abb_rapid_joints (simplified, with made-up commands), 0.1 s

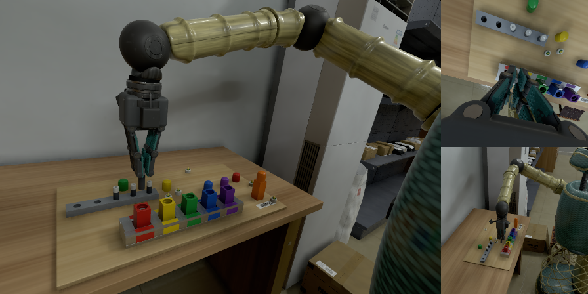R joints 115 1 74 98 -67 -73 -84, 585 268 155, 1 0 -100, -11 -99 0, 8. Torso joints 504. Camera 162 448 355, 69 -65 -30, -65 -75 13
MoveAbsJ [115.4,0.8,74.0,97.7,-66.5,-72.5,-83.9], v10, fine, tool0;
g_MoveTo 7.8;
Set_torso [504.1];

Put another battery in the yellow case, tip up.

MoveAbsJ [116.8,3.7,74.0,103.8,-66.2,-71.7,-81.3], v300, fine, tool0;
g_MoveTo 0.0;
